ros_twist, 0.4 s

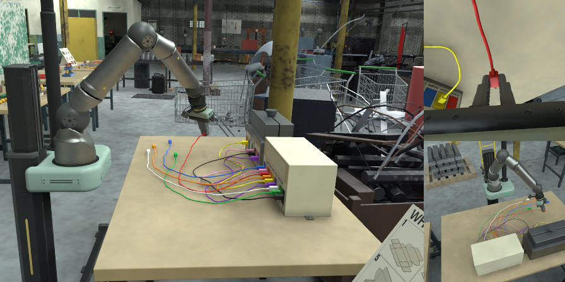R 542 309 99, 25 29 -92, -74 67 1, 14. Base. Camera 408 -1395 533, 9 96 -27, 100 -9 3

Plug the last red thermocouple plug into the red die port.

twist: {linear: {x: 0.164, y: 0.018, z: 0.004}, angular: {x: 0.00, y: -0.01, z: -0.99}}
gripper: {position: 0.000}
cmd_vel: {linear: {x: 0.000, y: 0.000}, angular: {z: 0.000}}
